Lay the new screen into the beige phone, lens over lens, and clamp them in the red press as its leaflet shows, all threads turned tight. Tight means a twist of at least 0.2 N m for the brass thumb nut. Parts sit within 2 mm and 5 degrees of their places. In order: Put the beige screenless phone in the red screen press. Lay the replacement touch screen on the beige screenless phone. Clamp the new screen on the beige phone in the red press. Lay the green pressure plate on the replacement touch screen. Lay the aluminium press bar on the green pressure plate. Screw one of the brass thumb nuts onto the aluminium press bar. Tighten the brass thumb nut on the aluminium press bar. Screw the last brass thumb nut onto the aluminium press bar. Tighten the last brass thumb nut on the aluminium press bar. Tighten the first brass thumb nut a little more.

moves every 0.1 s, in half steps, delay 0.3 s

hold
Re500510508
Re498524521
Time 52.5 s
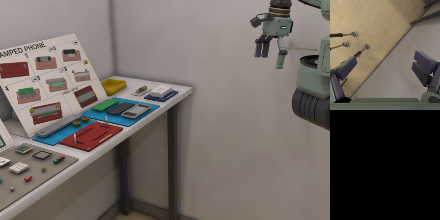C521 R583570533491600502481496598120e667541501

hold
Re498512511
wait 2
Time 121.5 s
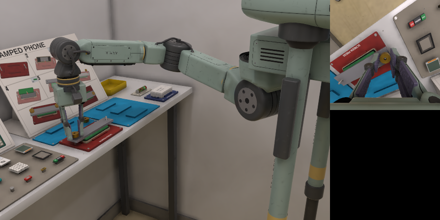C521 R430612497500600500408500460025e508565540

R502500502502620498500
R502500500500620498500
R504500499500622498500
R504500499500620500500e500492498
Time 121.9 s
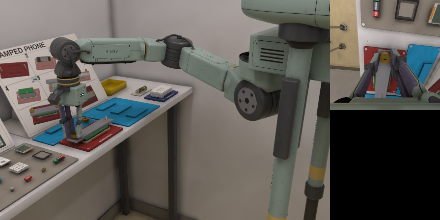C521 R430612496499600500412499547025e509562540

R504500499500622498500
R504500499500622498500
R502500500500622498500
R502500498500620498500
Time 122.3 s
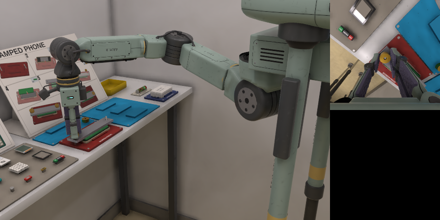C521 R430612497499600500481500598025e509559540

R502500498500624500500
R502500498500622500500
R502500500500620500500
R502500500500622498500
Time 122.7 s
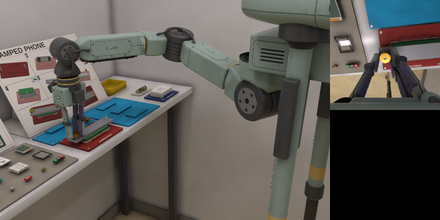C521 R430612497500600500565500576025e510556539

R502500500500622498500
R502500500500622500500
R502500500500616500500
R502500500500574500500
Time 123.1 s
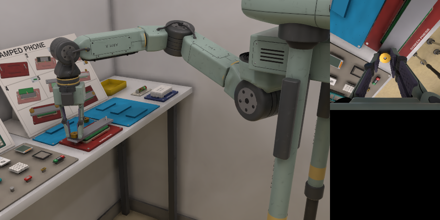C521 R430612497500600500600500497025e510550538

hold
hold
hold
R502500500500452500510
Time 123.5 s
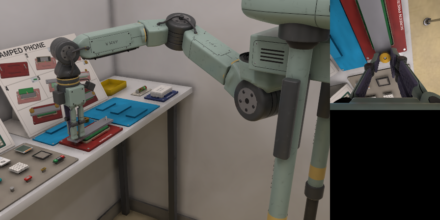C521 R430612497500600500571500430025e511545537

R502500498500406500509
R502500498500384498500e494532509
R500500498500382500500
R498500500500382500500
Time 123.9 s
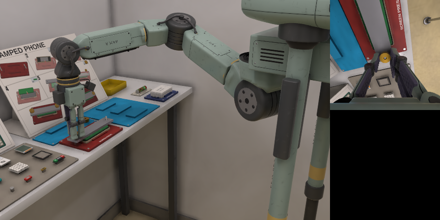C521 R430612497500600500578500437024e511546537

R500500500500386500500
R500500498500384500500
R500502500500384500500
R500500500500384500500
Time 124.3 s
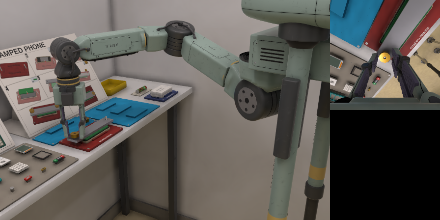C521 R430612497500600500599500517034e510552539

R500500500500382500500
R500500500500382500500
R502500500500386500500
R502500500500384500500
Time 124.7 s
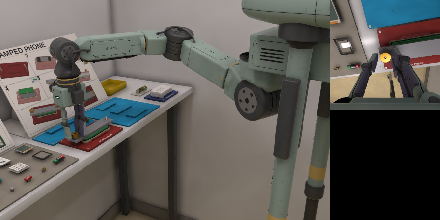C521 R430612497500600500552500585034e509556539

R500500500500384500500
R500502500500382500500
R500502500500382500500e498520502
R500500502500382500500
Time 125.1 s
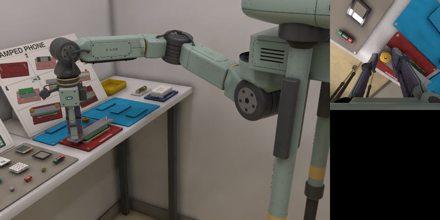C521 R430612497500600500470500596034e509559540

R500500500500386500500
R500500500500386500500
R500500500500398500487
R500500500500476500500
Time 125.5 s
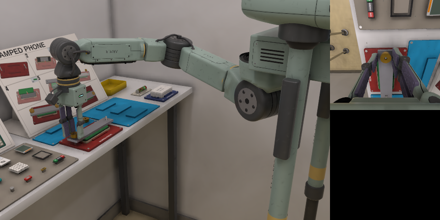C521 R430612497500600500408500539034e508563540

R500500500500564500500
R500500500500606500500
R502500502500616500500e502490500
R502500502500620500500
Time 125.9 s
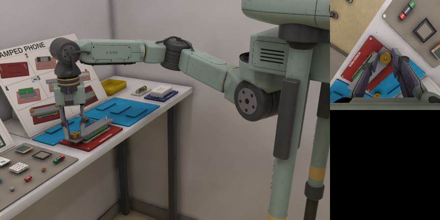C521 R430612497500600500401500484029e508564540

R502500502500620500500
R502500500500618498500
R504500499500618498500
R504500499500618498500e500490498
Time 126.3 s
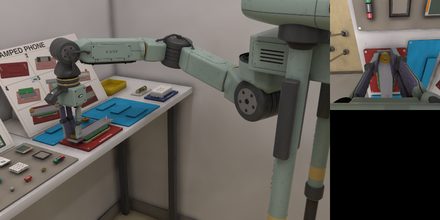C521 R430612497499600500420500560025e509562540

R504500499500618498500
R504500499500618498500
R504500499500616498500
R502500498500618498500
